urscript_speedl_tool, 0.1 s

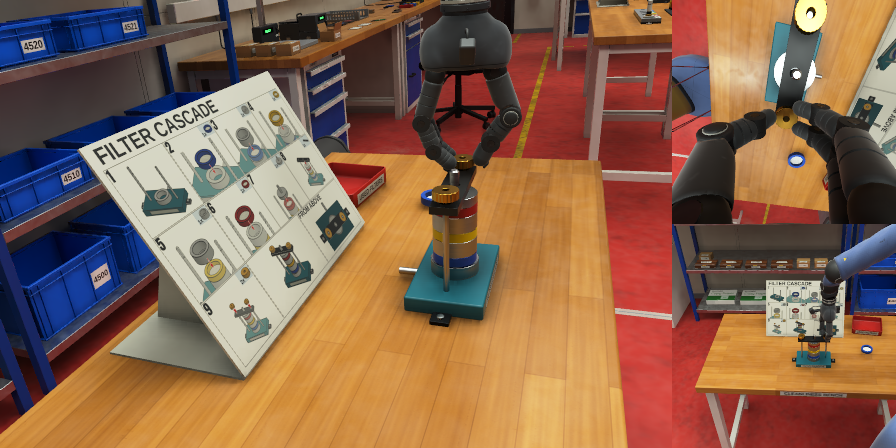R 152 243 742, 0 100 -1, -97 0 23, 21, tips 0 -22 177, 15 21 178, -15 22 178. Base. Camera 1254, -4 41 91, 100 9 0

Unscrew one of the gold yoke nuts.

speedl(in_tool([0.000, 0.004, -0.005, -0.01, -0.03, 0.06]), a=5)
rq_move(246)
set_thumb([0.000, -0.031, 0.013])
set_index([0.000, 0.019, 0.006])
set_middle([0.000, 0.024, 0.010])
set_base([0.000, 0.000, 0.00])
